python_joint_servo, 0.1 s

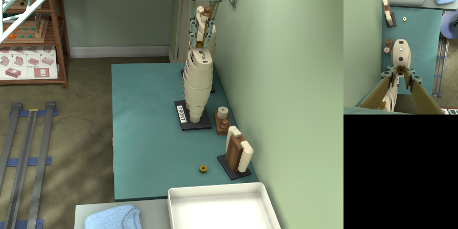R joints 6 53 51 0 76 128, 1036 -109 330, 0 0 -100, -72 69 0, 24. Torso joints 152. Base. Camera 86 -809 1010, 57 48 -66, 68 -73 7
arm.servo_j([0.108, 0.923, 0.888, -0.002, 1.332, 2.225])
arm.gripper.move(0.024)
torso.move(0.152)
base.move(0.000, 0.000, 0.000)

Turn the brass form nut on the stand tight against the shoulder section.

arm.servo_j([0.108, 0.923, 0.887, -0.001, 1.333, 2.591])
arm.gripper.move(0.013)
